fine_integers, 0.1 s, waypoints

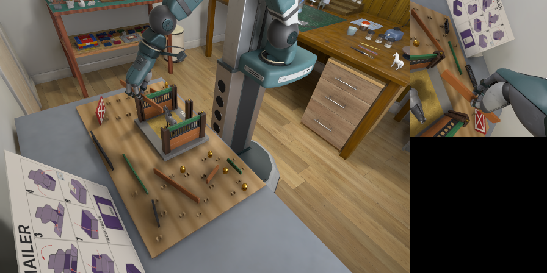R 6 -573 192, -32 3 -95, 34 -93 -15, 0, tips 15 40 124, 25 54 125, 5 55 125. Base. Camera 651 -785 653, -56 43 -70, 56 83 6
618,-57268,19194,-29580,-5628,4686,13,1469,3951,12412,2466,5439,12524,527,5489,12526,0,0,0

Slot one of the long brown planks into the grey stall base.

3024,-56357,19154,-31413,-2403,2581,0,1709,5968,11584,2183,4443,12089,553,4533,12033,81,0,1
